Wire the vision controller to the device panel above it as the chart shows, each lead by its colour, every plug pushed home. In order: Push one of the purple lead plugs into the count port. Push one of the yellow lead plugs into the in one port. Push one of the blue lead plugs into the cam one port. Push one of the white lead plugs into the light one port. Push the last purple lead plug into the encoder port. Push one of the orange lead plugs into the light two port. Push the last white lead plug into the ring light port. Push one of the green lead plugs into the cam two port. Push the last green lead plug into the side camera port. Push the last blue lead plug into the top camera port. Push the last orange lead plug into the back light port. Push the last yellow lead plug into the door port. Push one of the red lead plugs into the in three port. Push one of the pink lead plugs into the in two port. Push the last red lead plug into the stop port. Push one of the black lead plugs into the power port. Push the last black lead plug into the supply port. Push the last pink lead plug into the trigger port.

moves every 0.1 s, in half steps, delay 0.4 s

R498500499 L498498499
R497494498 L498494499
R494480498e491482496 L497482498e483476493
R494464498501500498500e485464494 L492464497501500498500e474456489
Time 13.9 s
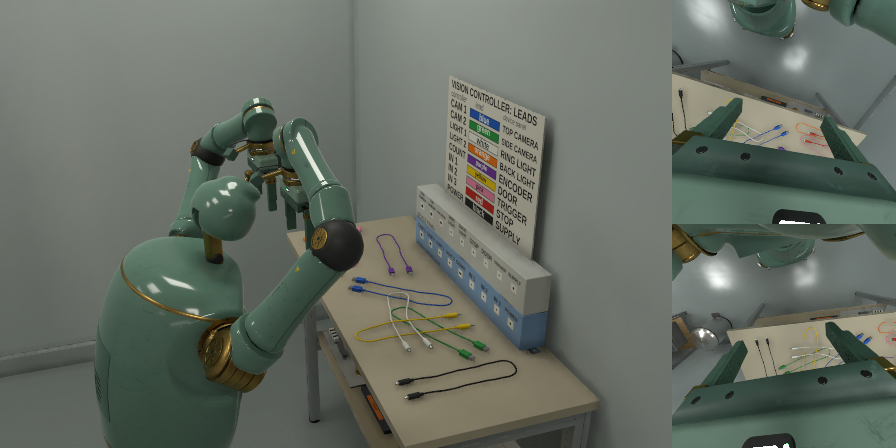C524 R478655583500600499461501592110e497628519 L452659649500600500461500592110e409640694

R492452497e479452492 L491450496e468442483
R495444497e473450493 L495446497e469438478
R500450500e476452496 L501450498e473442479
R502456501e481454496 L501456498e477446484
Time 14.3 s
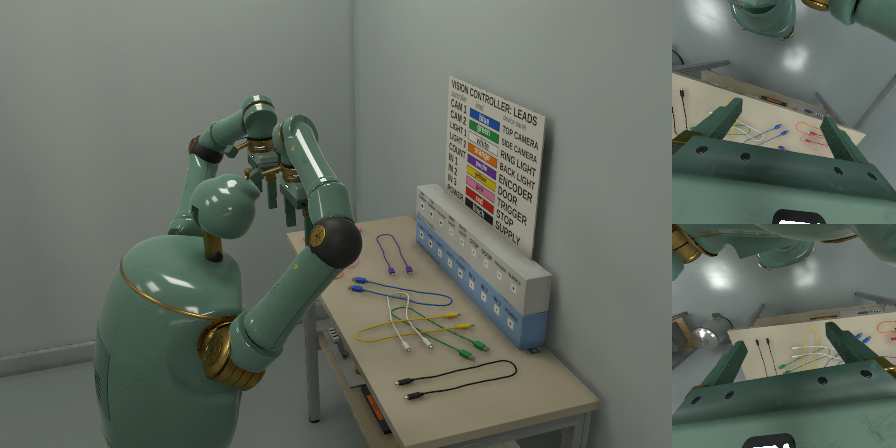C524 R478652583500600499461501592110e496627519 L451656648500600500461500592110e407638693

R502456501e482456497 L492452497501500496500e476448486
R500456500e482456497 L483446493502500494500e474452489
R500458500e483456496 L479444492502500494500e474452489
R503466502e490460498 L481454492e477454491
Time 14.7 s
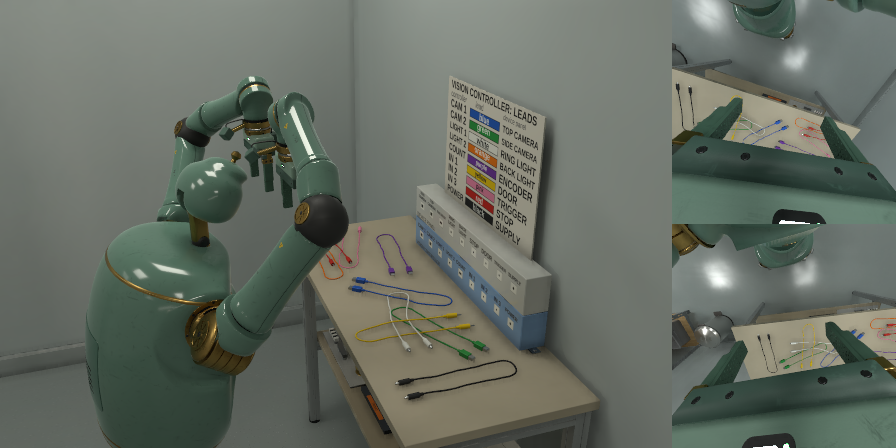C524 R477642582501600500461501592110e491616517 L450646648500600501461500592110e401625689

R504480501e497472498 L489472495501500498500e485468497
R504494501499500502500e501488498
L500498500
R502500501
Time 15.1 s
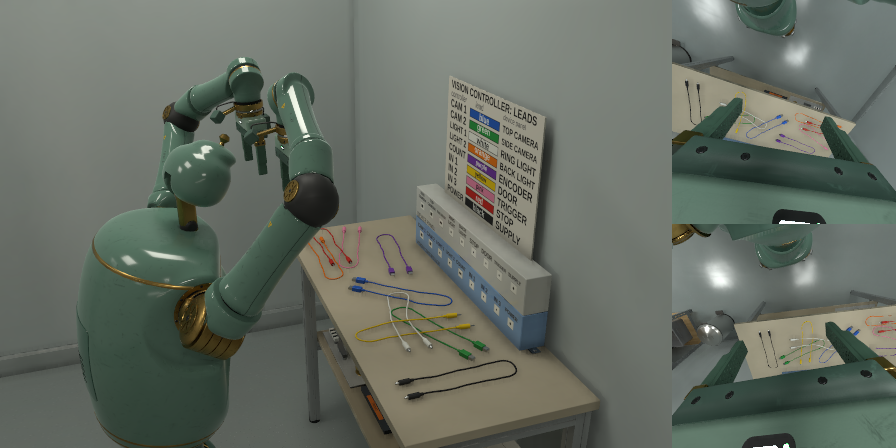C524 R477631582501600500461501592110e487606516 L447634646504600502461500592110e395613686

hold
hold
R506506495503508510496 L503508502490496503496e513520516
R517516490505520521491 L511522508477490508492e525542534
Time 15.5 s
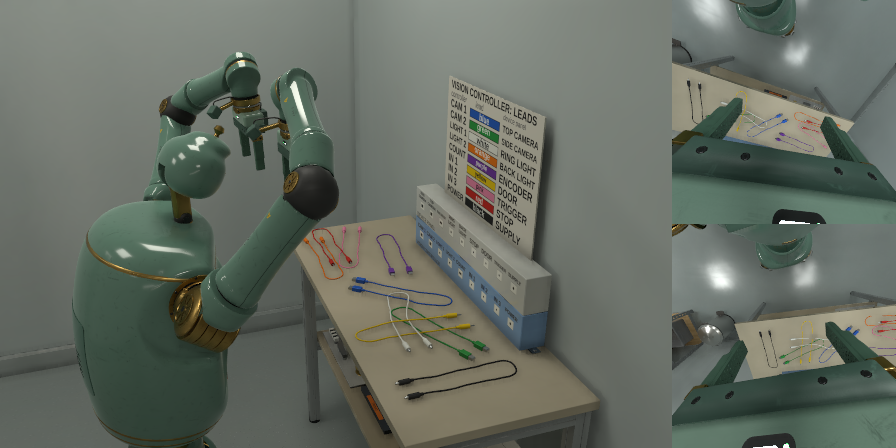C524 R478630583500600499461501592110e487602516 L446632646504600502461500592110e394609686

R532532486509534536500 L522540513460482516500
R539542483513546551496 L530552513443474521495
R537548482512554562500 L532556510434466524500
R530548485511558569495 L534554507431460525496
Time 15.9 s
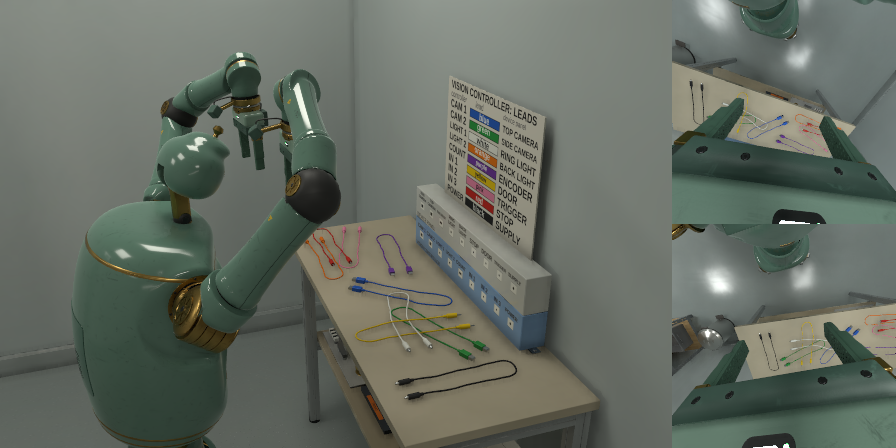C524 R479631582495600501465497594101e488603516 L447633646503600497459504591102e395611687

R524546490510558573500 L533546501430452527500
R520542492509560575496e522608420 L535536495429448528496
R516532494508560576500 L539522493430444529500
R515524496506560578496 L542508495433442533496e456556513
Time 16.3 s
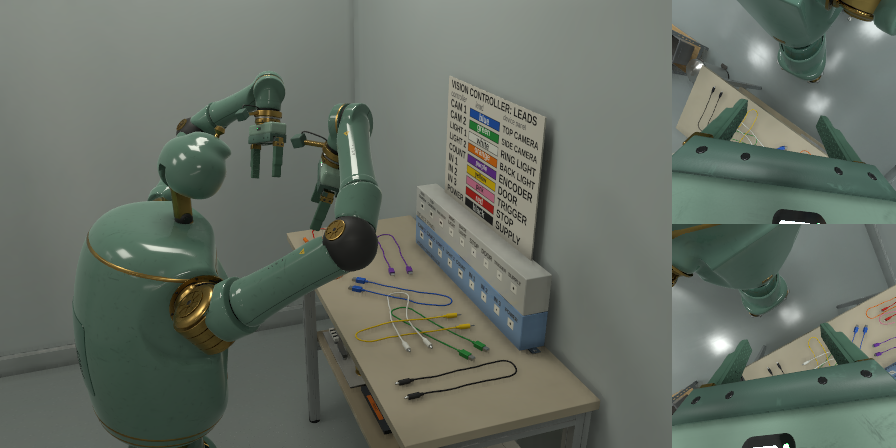C524 R486640579464592515499484599097e503621506 L452643649493592460442528576097e399628698

R520514497504560581500 L544494499433440536500e451544507
R525508496503560583495 L547484503432440538496e451540504
R533502494503558583500 L549476510432442541500
R540498492500558583496 L549470517433446543496
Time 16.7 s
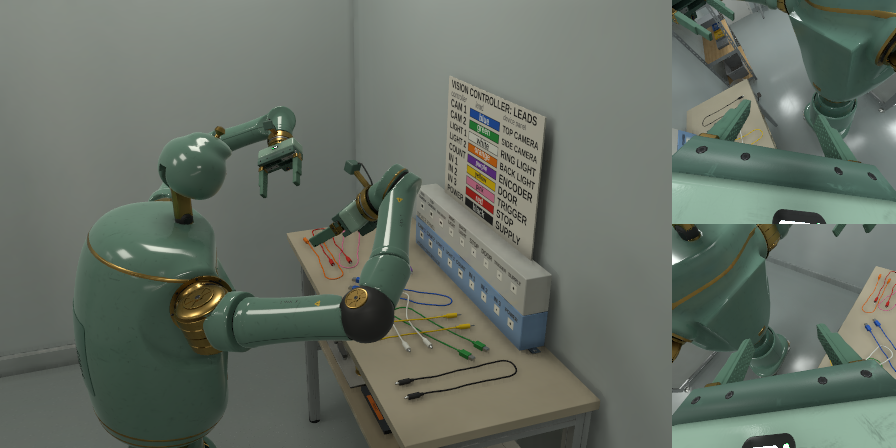C524 R491649578434560544550492586088e508645489 L461652648501557418413541527089e394647706

R548496487500558583500 L547466523432448545500
R555498480500556580495 L545466529431450547495
R562502475500556580500 L541468536429454545500
R568508469498556579496 L536474542428458547496
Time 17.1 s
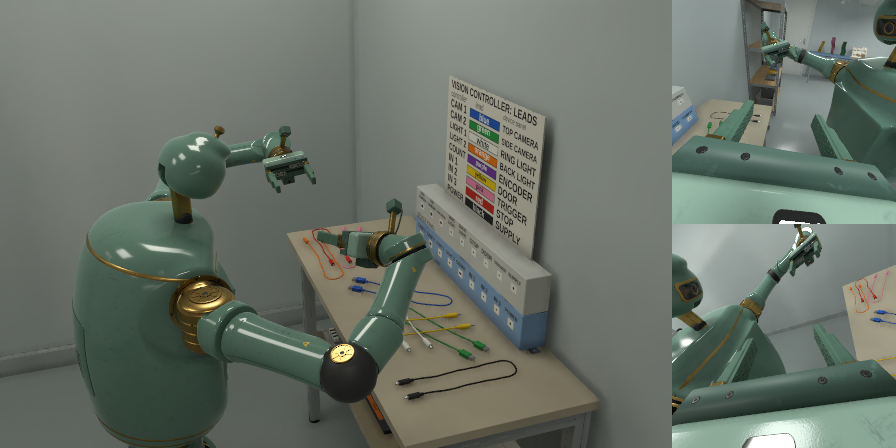C524 R497652577441512580577539551075e501660471 L473648650535511407406506465077e384655707

R570516463496554578500 L533482547427460549500
R572522457499552575496 L527492548425462548496
R564526454499548568500 L517502546431468542500
R555532456497544559500 L512510542440472541500
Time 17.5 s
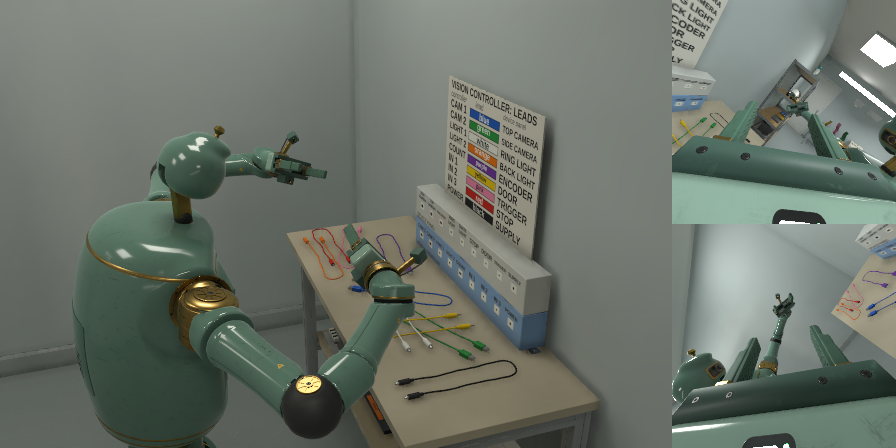C524 R510652572481488597553582520066e487665457 L483642657567485427431450447068e375660706

R544528462495536548495 L507510535451476532496
R530520472497524532500 L503506524466482520500
R517514480498516520500 L500506514478490514500
R513512482498514516500 L498508510484492513500
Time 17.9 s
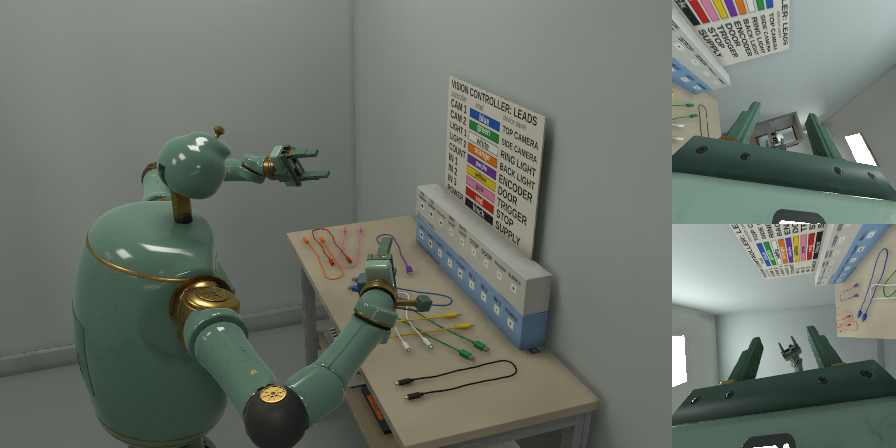C524 R525658563525492596507600507062e474663448 L488642668589482458468409472064e369661704

R511512484498512516500 L498510510485492511500
R511512484499512516500 L498510510485492511500
R513512485499512516500 L499508512483492510500
R513512485499512516500 L499510512482492512500
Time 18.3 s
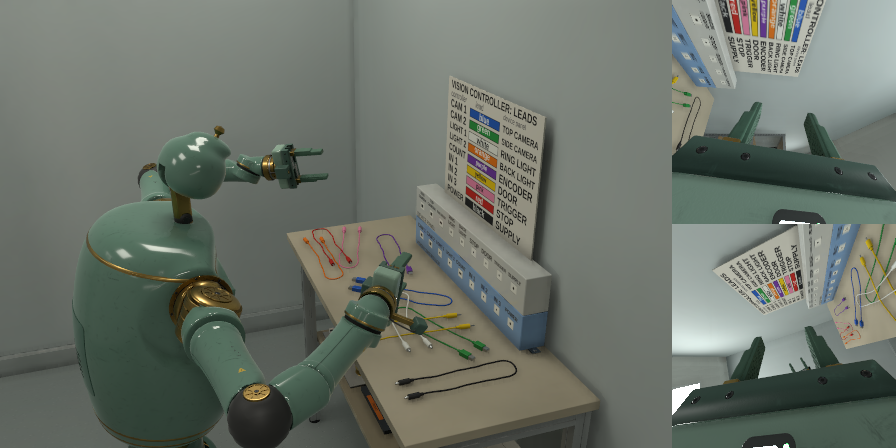C524 R531662557542501591486599506057e469660446 L489643673595487472484402492060e367662704

R515516479499516519496 L497514515480490515496
R522534454498530538500e478458499 L491532530462480527500
R529552430499546558495e468432500 L482552543444468539496
R526562418498554565500 L469564547437462544500
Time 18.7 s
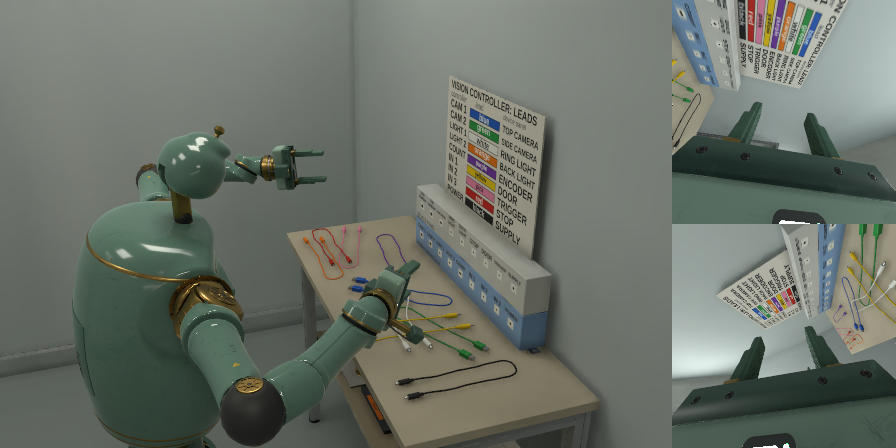C524 R534665553550508586473596507057e467657445 L489646675598493480494400505060e366662703

R519562411498554565495 L462572547436460546496
R506562409499554568500 L455576544439460545500
R494556411500556566496 L446576543443460546495e488506496
R483546420501552562500e482380563 L442570537450462543500e491510496
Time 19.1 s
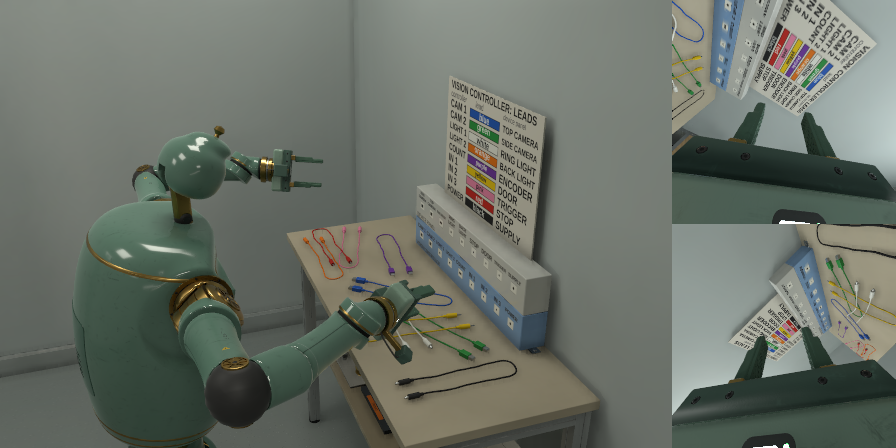C524 R539674541566529570446582517048e462648445 L486655683599512498512409539052e363662702

R476536430503548558500e485400563 L441562532455464539500
R471524433506548558496e486458527 L435560530455462539496
R459518440511548561500e486498500 L422562531455458544500
R455510453514540556495e488502496 L414556528455458544496
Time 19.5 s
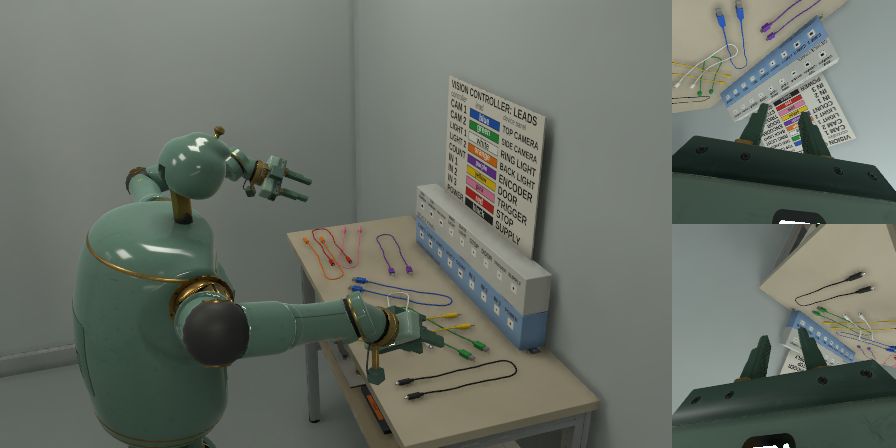C524 R540686524568559545426554541039e456627451 L477669691590543512520437575043e359663701

R462500474510526541500 L414550525456460542500
R476496488506514526500 L425538520465466536496
L446524514476478527500
R500502497500502503500 L469510505486488517500
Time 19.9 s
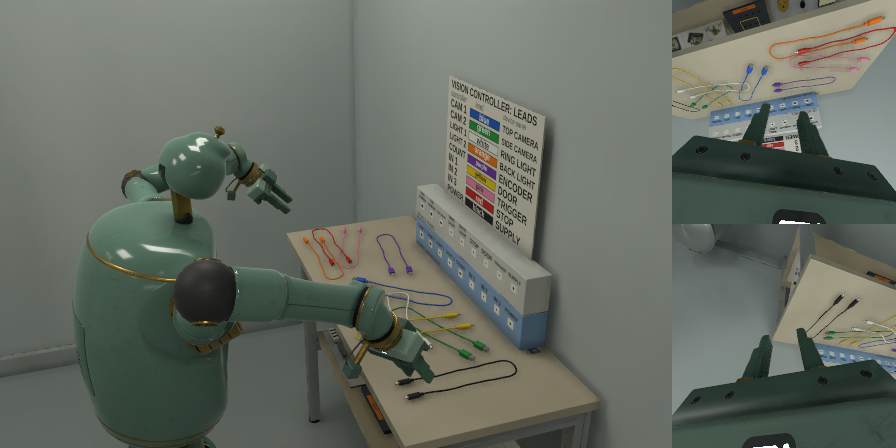C524 R534692509548584526431518570035e452615457 L462683698568572516508472596039e356665699

L489504502
L498500503499498502500
hold
R498498499
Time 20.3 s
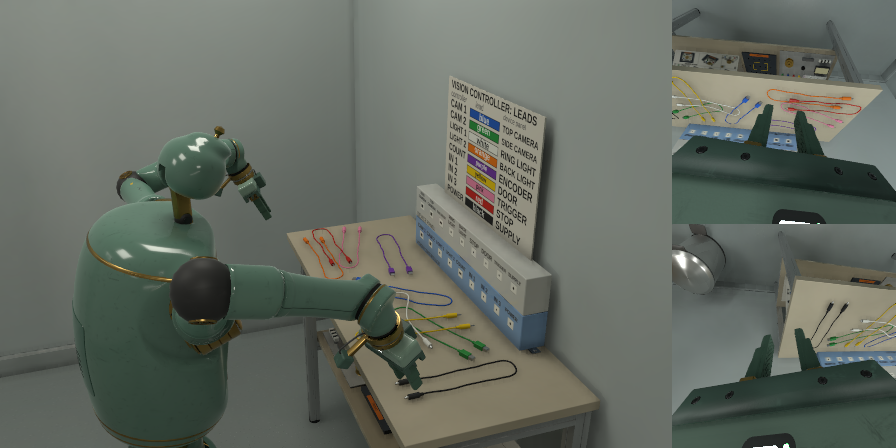C524 R528692505533591525439500580030e451615458 L446691703544590508487498599031e353665698

hold
hold
hold
hold
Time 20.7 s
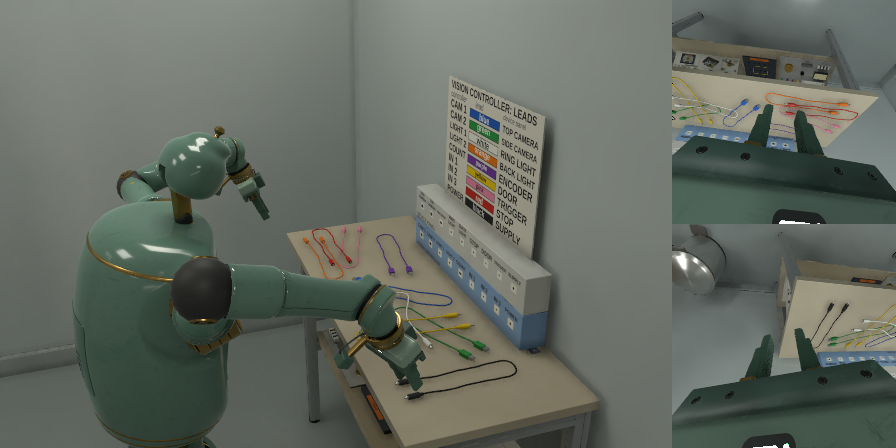C524 R528692505533591525440500580030e452615458 L444692703541591506485500599031e353665698

B502501499
B506503498
B510504497
L502502501 B514506496
B517508495
B521509494
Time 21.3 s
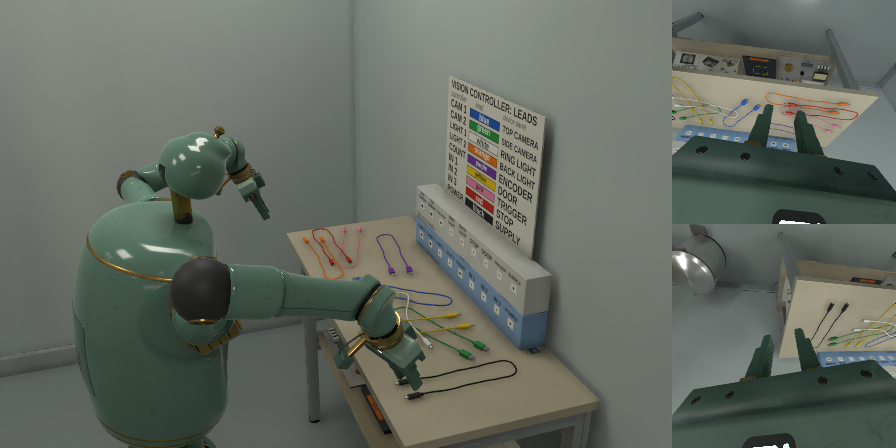C524 R528692505533591525440500580030e452615458 L445692703541591506485500599031e354665698

B524510493
R502500501 B526511492
B529512491
B530513491
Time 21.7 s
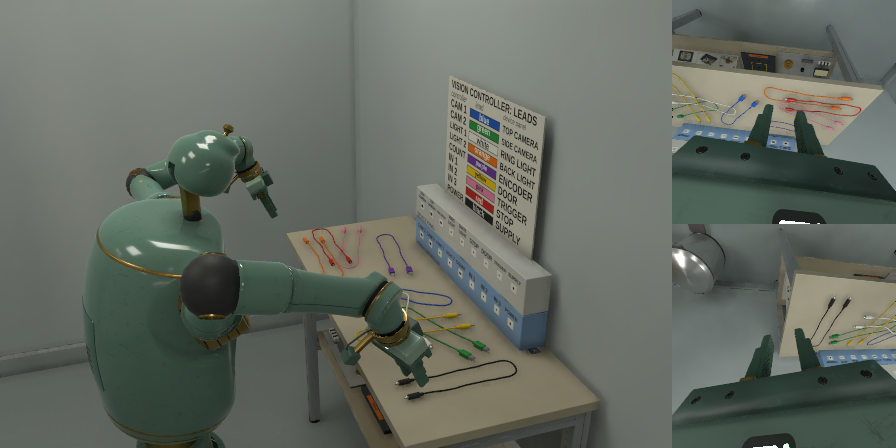C524 R531692507533591525441500580030e455615462 L450692706541591506486500599031e360665703

B531513490
B532513490
B531513491
B530513491
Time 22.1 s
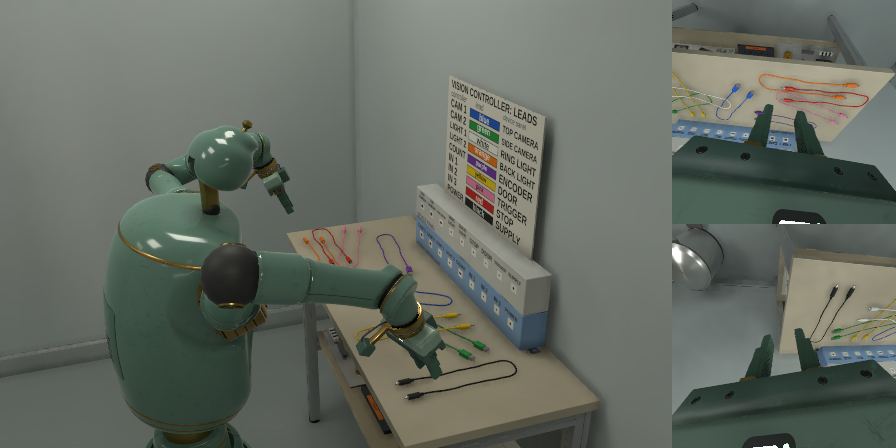C524 R539692513534591524443500582030e461615469 L463692714541591505489500599031e372665713

B529513491
B527512492
B525510493
B522509493
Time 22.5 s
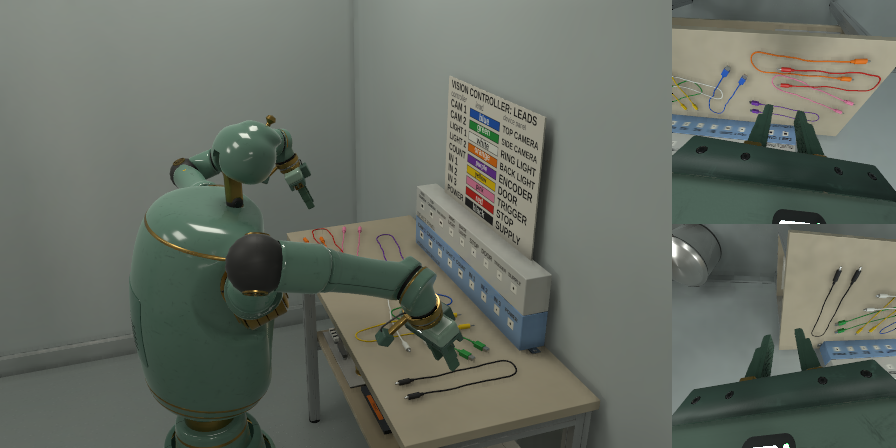C524 R547692519534591523445500583030e469615478 L476692722541591504491500600031e386665724

B518508494
B515506496
B511505497
B507503498
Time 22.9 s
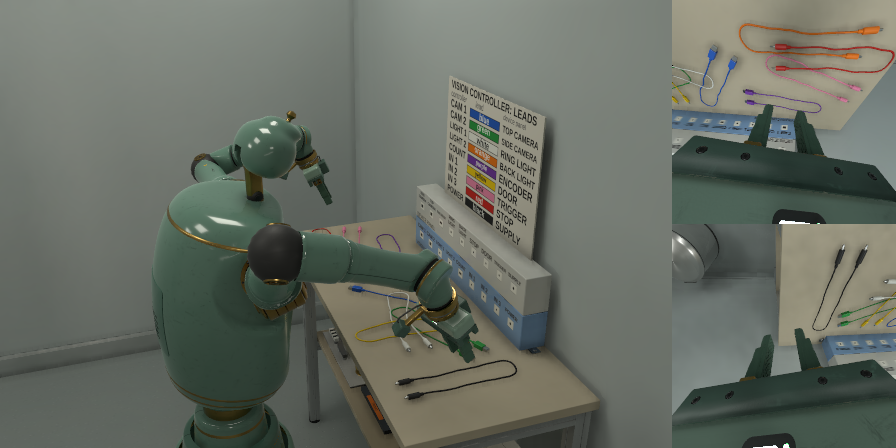C524 R556692525535591522447500585030e476615485 L491692730541591502494500600031e400665733

hold
hold
hold
hold
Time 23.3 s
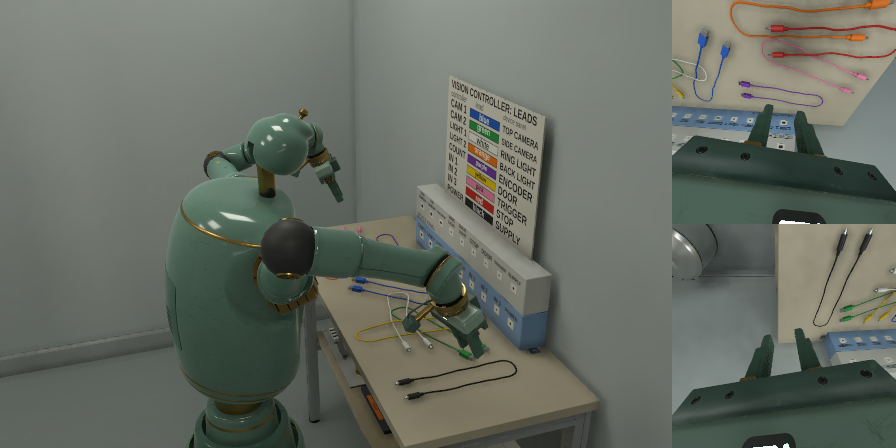C524 R561692528535591521448500586030e479615489 L498692734541591502495500600031e407665738

hold
E499509
E495532
E490560
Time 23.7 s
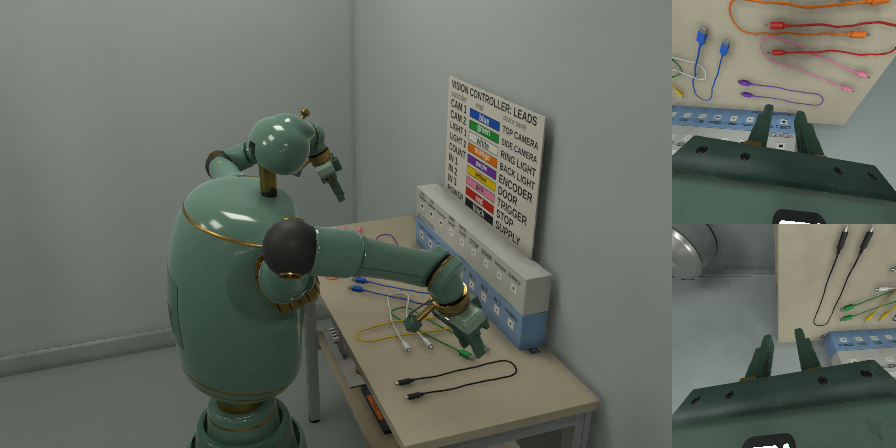C524 R561692528535591521449500586030e480615490 L499692734541591502496500600031e408665739

E486579
E486577
E490553
hold
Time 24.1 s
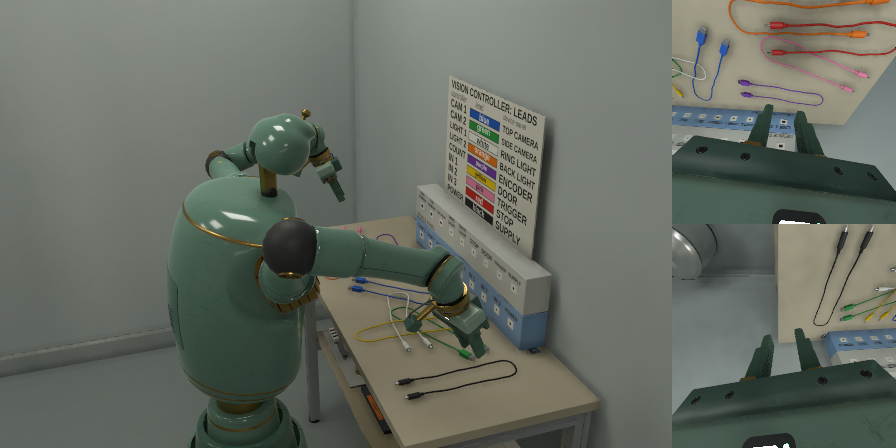C524 R561692528535591521449500586030e480615490 L499692734541591502496500600031e408665739

hold
hold
hold
hold
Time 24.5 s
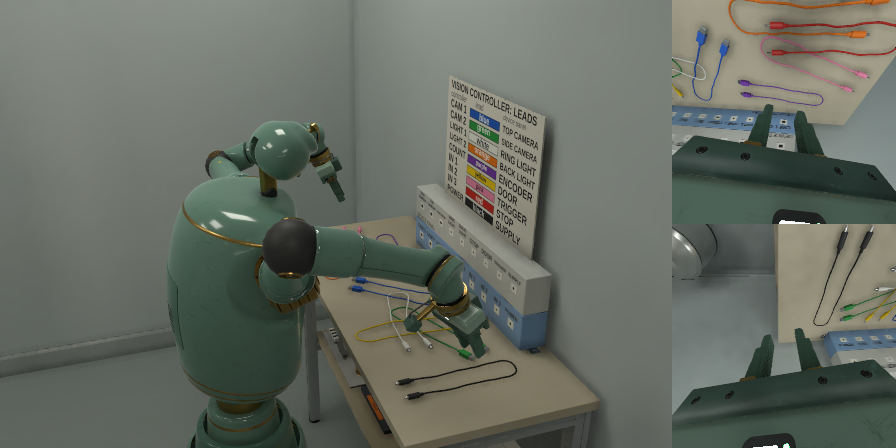C524 R561692528535591521449500586030e480615490 L499692734541591502496500600031e408665739

hold
L510508493500510500500
L525518485500522500500
L545532475500540500500
L561544464501556498500
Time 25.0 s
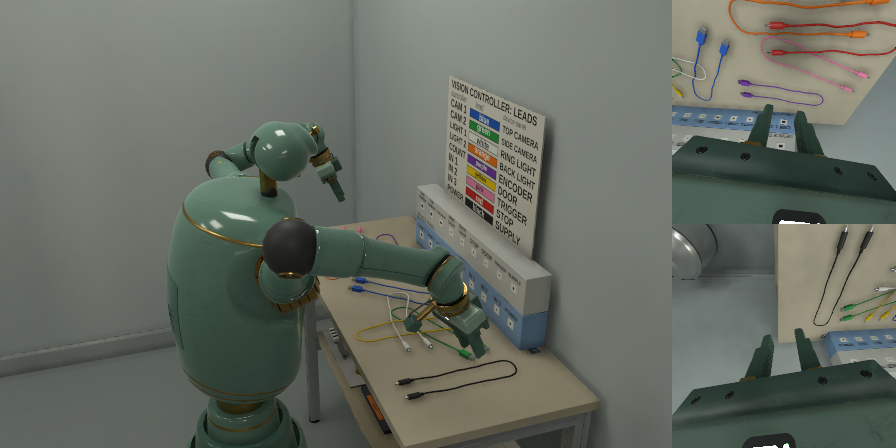C524 R561692528535591521449500586030e480615490 L499692734541591502496500600031e408665739

L570552460501564498500
L575554458501568498500
L577556454499570497500
L577556454499568497500
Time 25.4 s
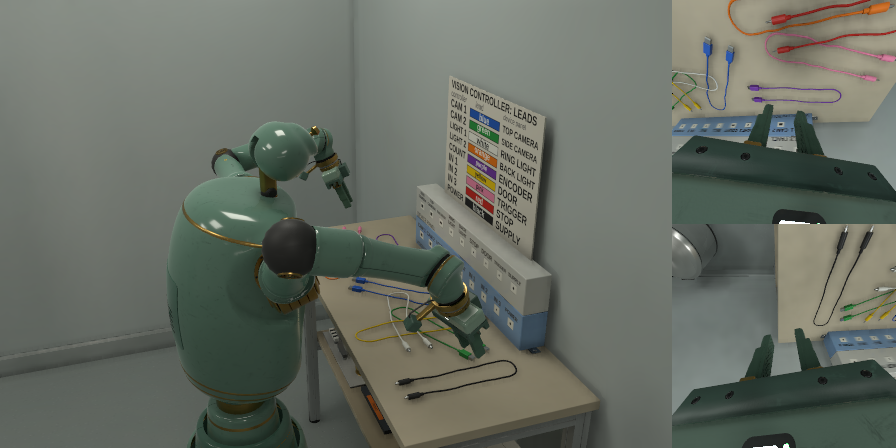C524 R561692528535591521449500586030e480615490 L506698730540591492518500598031e412664740

L576556456501568498500
L577554454501570498500e621506490
L577556454499568497500e622512480
L572556459499564497504
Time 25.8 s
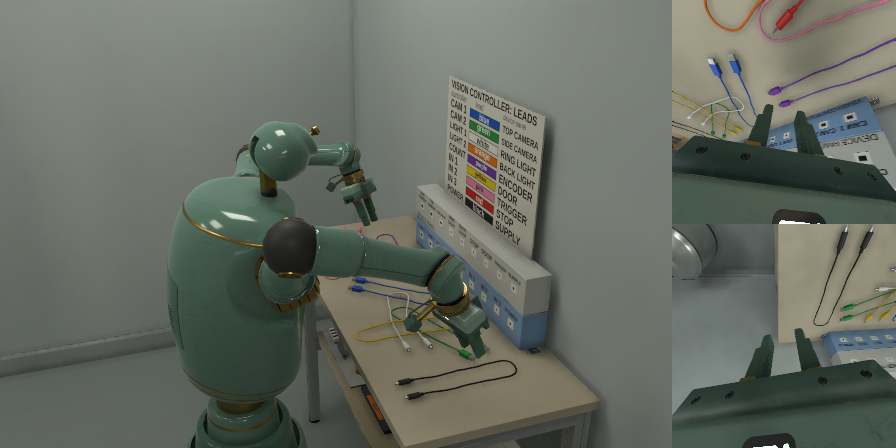C524 R561692528535591521449500586030e480615490 L523710720531591473565501576031e431662744

L558560465501552498500
L540560475501538498497
L522548486501520498500
L509534495501508498500
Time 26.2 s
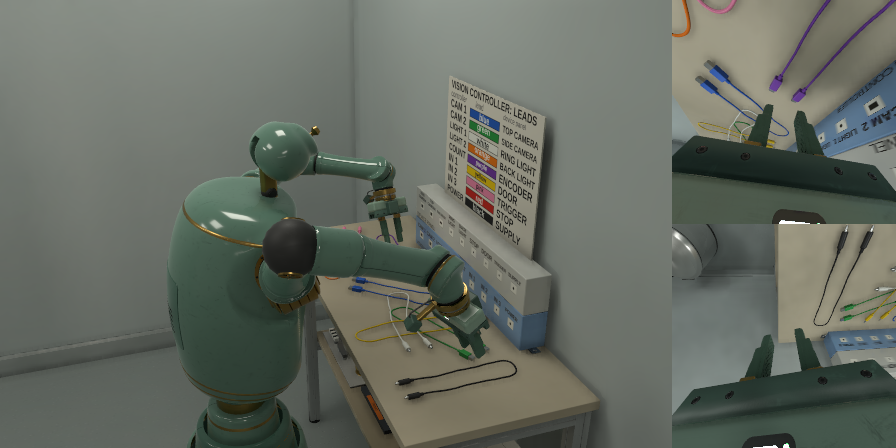C524 R561692528535591521449500586030e480615490 L539722711514591460594501534031e457664743

L500516500
hold
hold
L500500500
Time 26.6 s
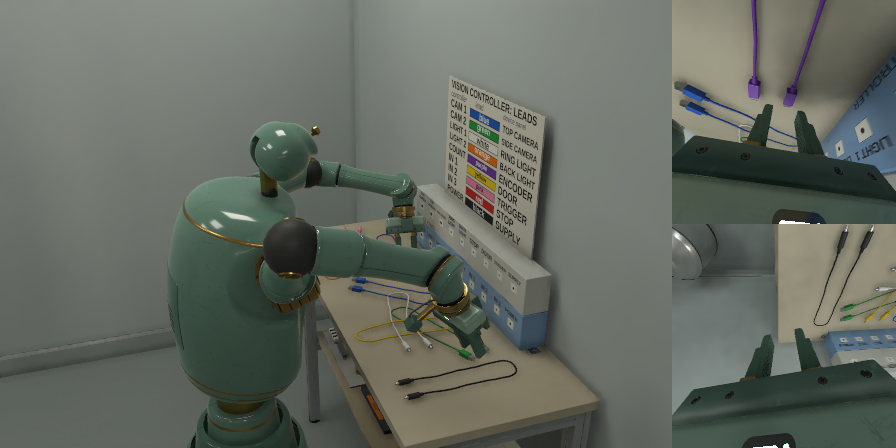C524 R561692528535591521449500586030e480615490 L547733707504590458599500511032e473670736

hold
hold
hold
L504508502500498500503
L508518506
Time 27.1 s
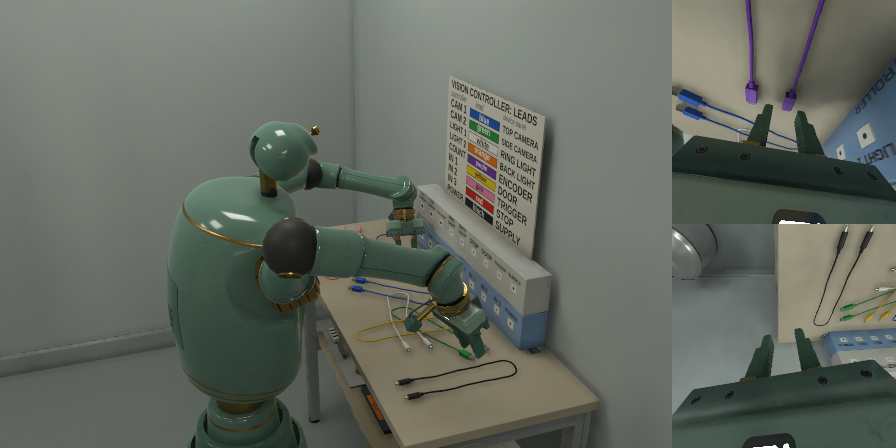C524 R561692528535591521449500586030e480615490 L547735706504591458600500510032e474671736

L508522506500498500497
L504520502
L500512500500500500500
L500504500
hold
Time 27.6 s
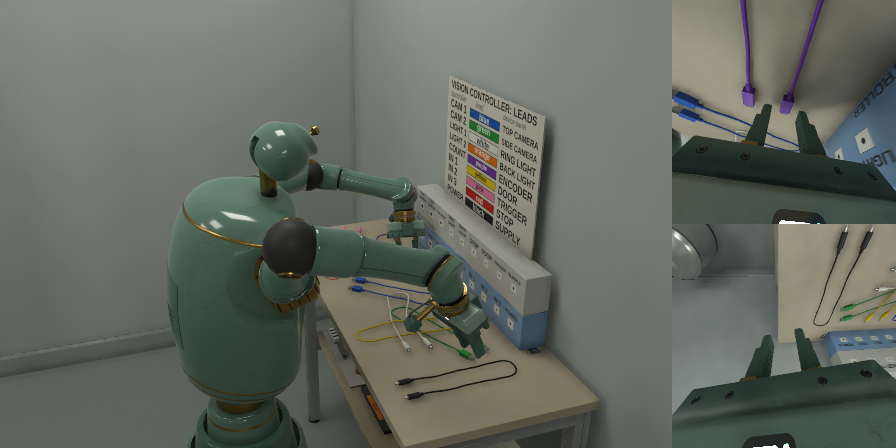C524 R561692528535591521449500586030e480615490 L548738707505591458599500511035e475673735

hold
hold
hold
hold
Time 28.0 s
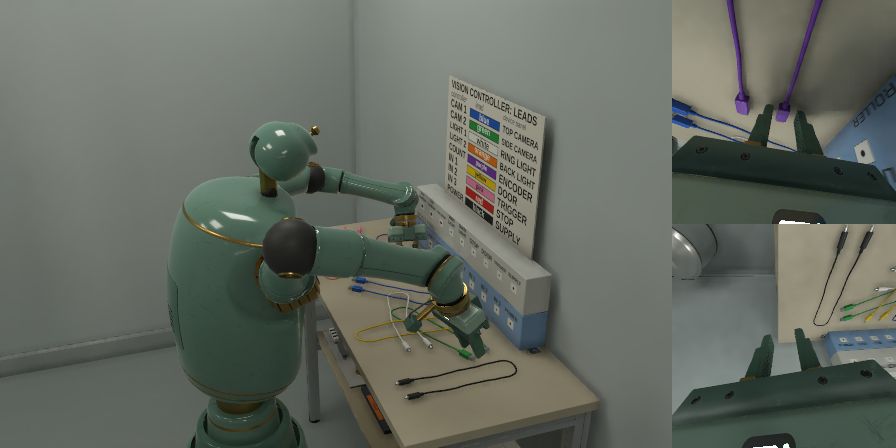C524 R561692528535591521449500586030e480615490 L549741707505591458599500511031e476674734

hold
L498502499
L500506500
L499508502
L500506500
L500498500
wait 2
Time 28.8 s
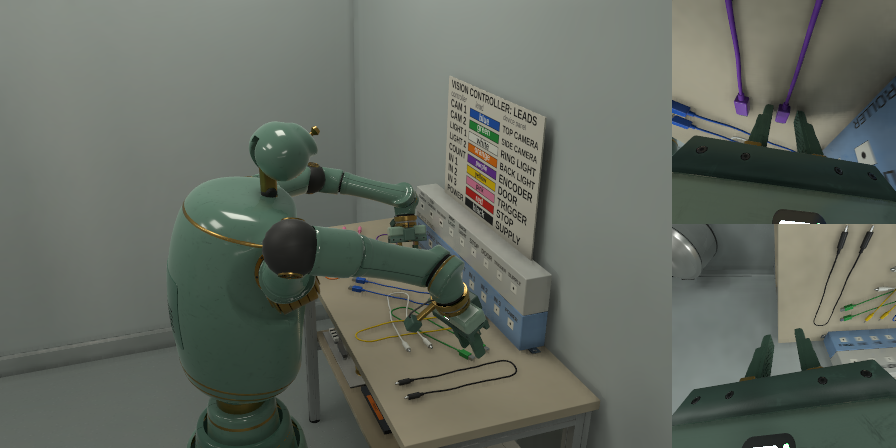C524 R561692528535591521449500586030e480615490 L549741707505591458599500511031e476675734

L498500499
hold
hold
L498498504
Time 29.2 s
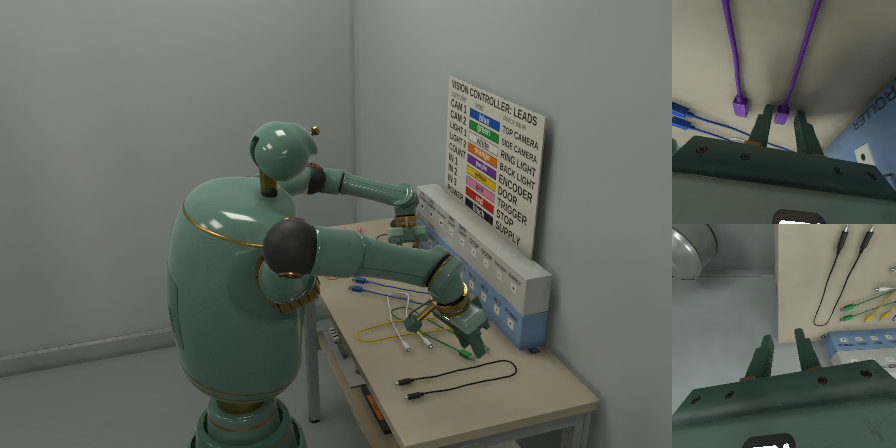C524 R561692528535591521449500586030e480615490 L549742707504591458599500511031e476675734

L497498505500500500470
hold
L499498502
hold
hold
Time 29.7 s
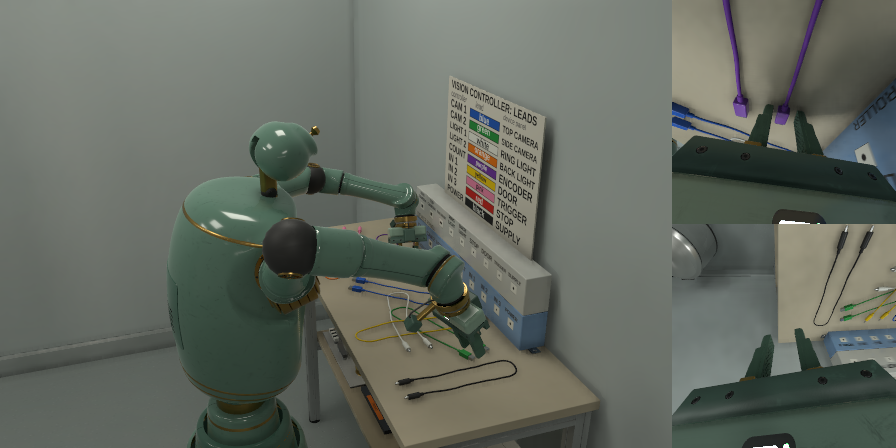C524 R561692528535591521449500586030e480615490 L549742708505591458599500511031e476675734

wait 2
L499488502
L498474504
L496448500500492500500
L490426493500482500500
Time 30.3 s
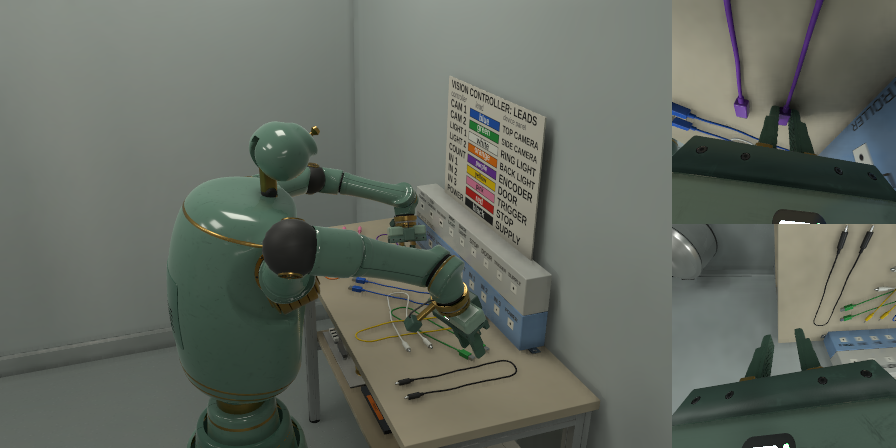C524 R561692528535591521449500586030e480615490 L549741708505591458599500511015e476675734

L485410475500468500500
L482404458499454502500
L484418449499442502500
L492440446497436501500e473462510
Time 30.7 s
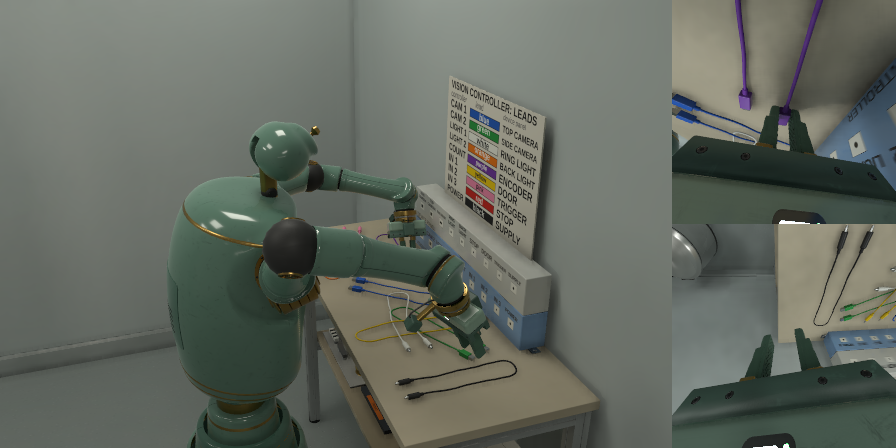C524 R561692528535591521449500586030e480615490 L548736709506591458599500514015e474672736

L502466448497436501500e493468501
L508486449497436501500
L513496449498434499500
L515500449500434500500
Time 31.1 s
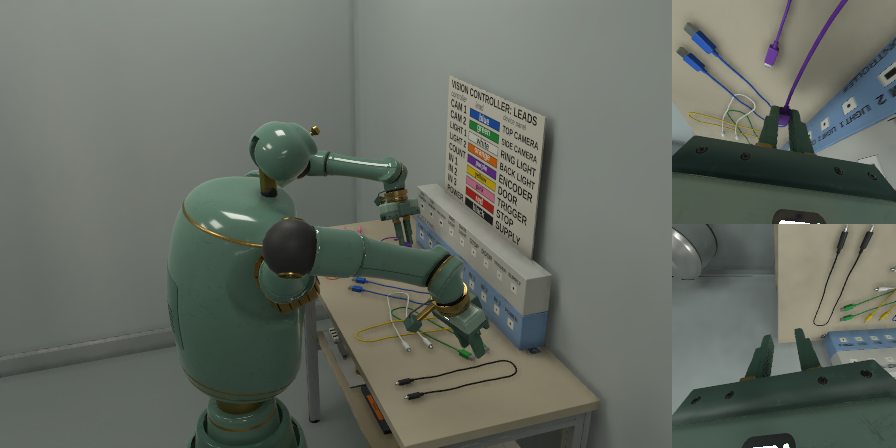C524 R561692528535591521449500586030e480615490 L546718703517591462592499540015e465663740

L516502452499434502500
L521508455499434502500
L536522457500434500500
L549538461500434500500
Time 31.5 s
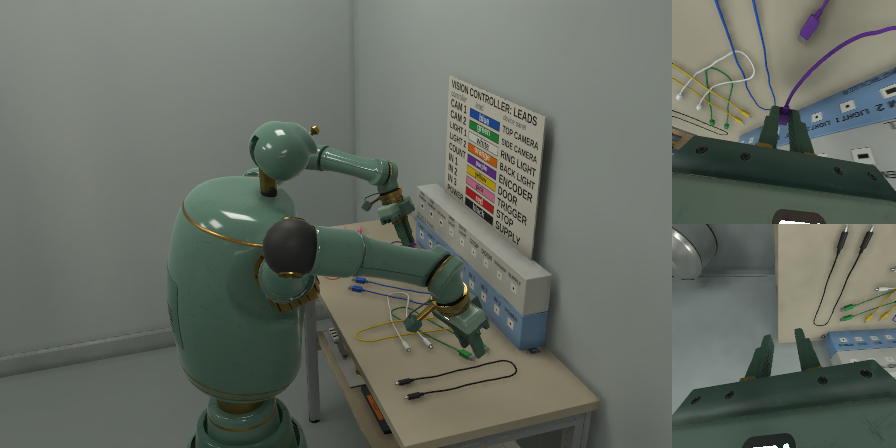C524 R561692528535591521449500586030e480615490 L547712690535591476557500582015e466657740

L562552472500442500500
L568562483498452499500
L562558496499468497500
L549548503501482498500
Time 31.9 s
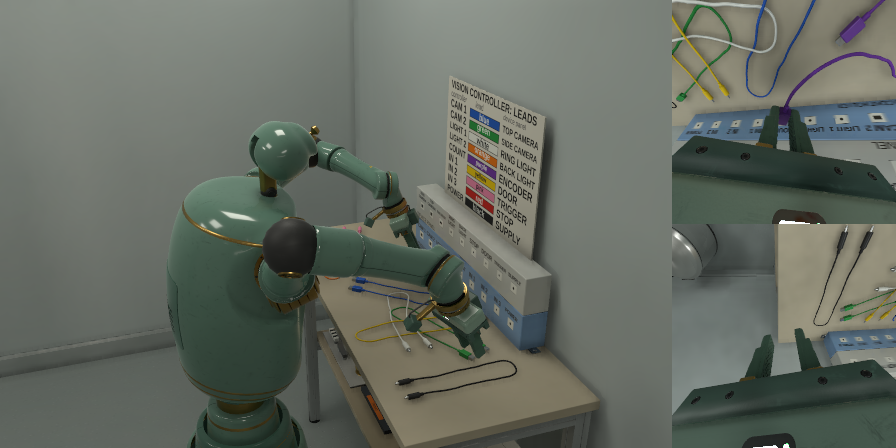C524 R561692528535591521449500586030e480614490 L551714681541591493516500599015e479653732

L532534506
L519522507
L509508504498500499500
hold
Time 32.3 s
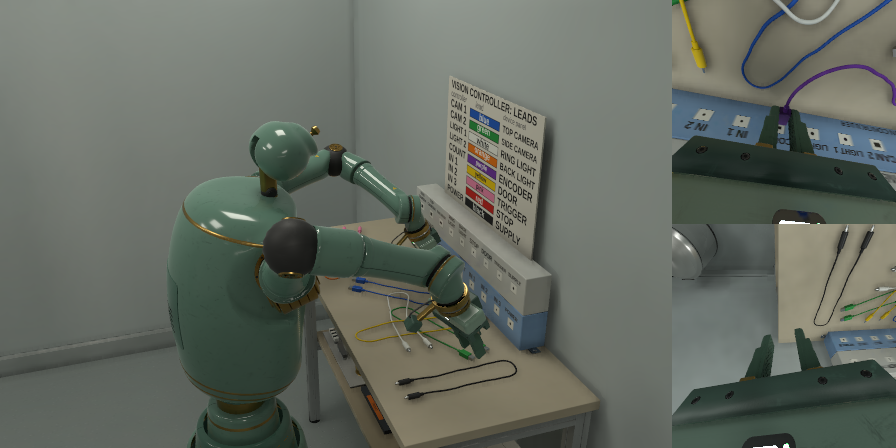C524 R561692528535591521449500586030e480614490 L565726675540591510477500597015e495657720

hold
L497500501
hold
hold
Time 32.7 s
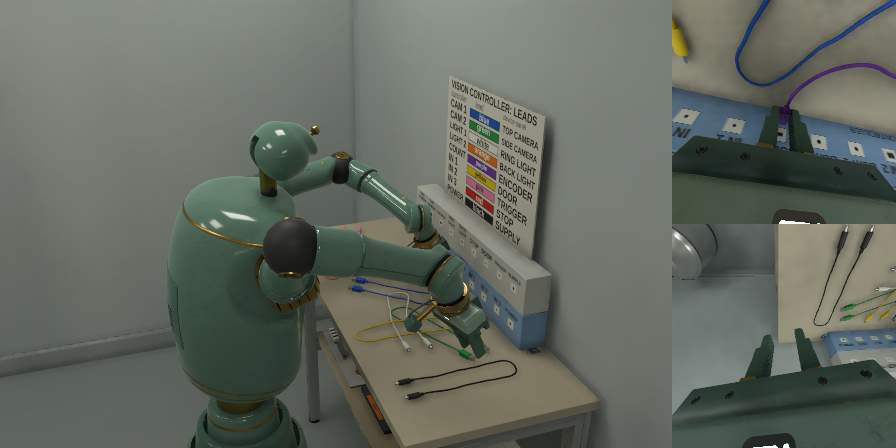C524 R561692528535591521449500586030e480615490 L572732676540591512472500596015e498661716

hold
hold
hold
hold
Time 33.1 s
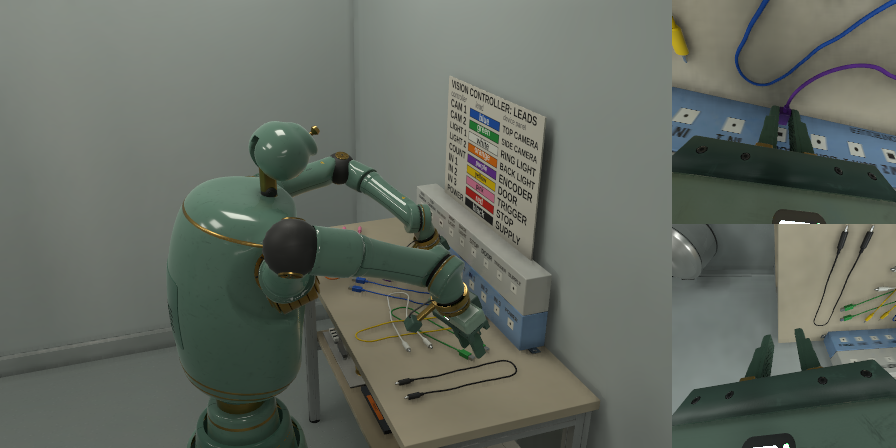C524 R561692528535591521449500586030e480615490 L572733676541591512472500596015e498661717

hold
hold
hold
hold
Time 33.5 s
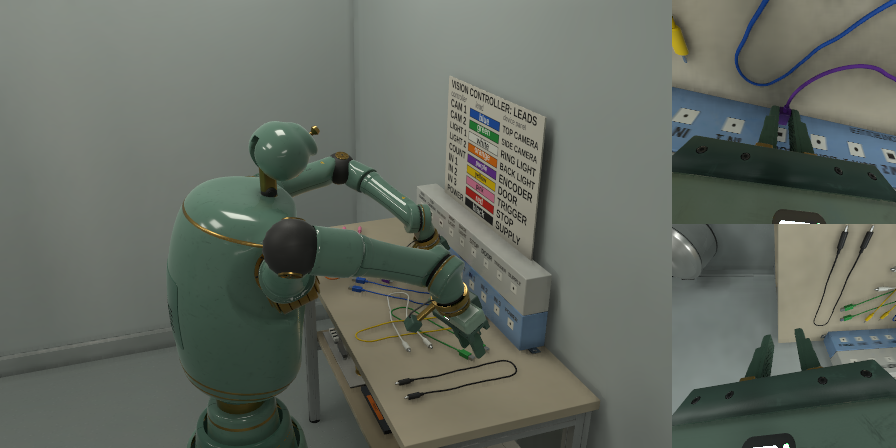C524 R561692528535591521449500586030e480615490 L572733676541591512472500596015e498661717

hold
hold
L500496500
L500492500503500499500
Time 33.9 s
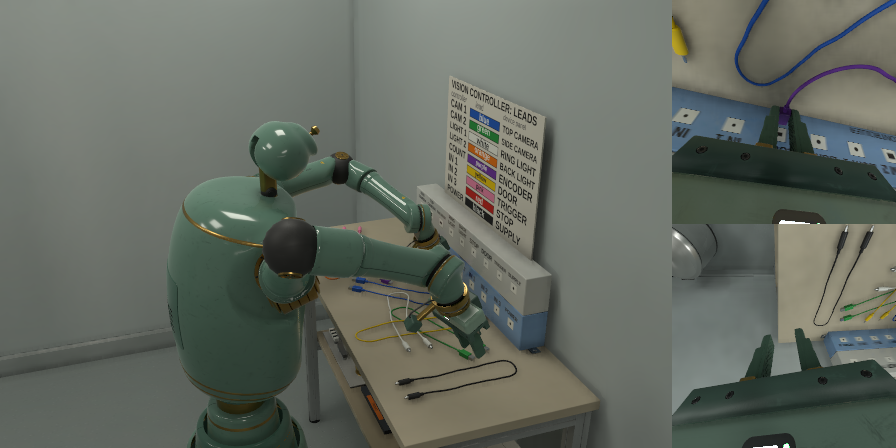C524 R561692528535591521449500586030e480615490 L572733677541591512472500596015e498661717

L498488499
L498488499503502499500e501486498
L502490501
L506496501
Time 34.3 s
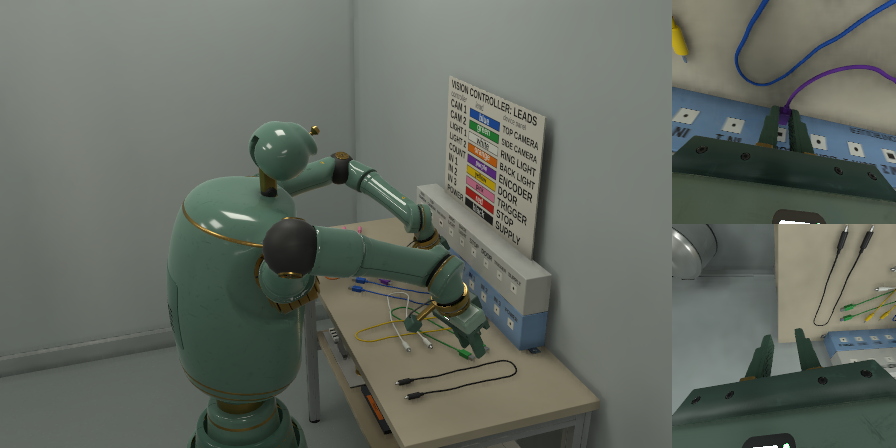C524 R561692528535591521449500586030e480615490 L572733677541591512472500596015e498661717

L508498502
L508498502
L509498504
L509500504
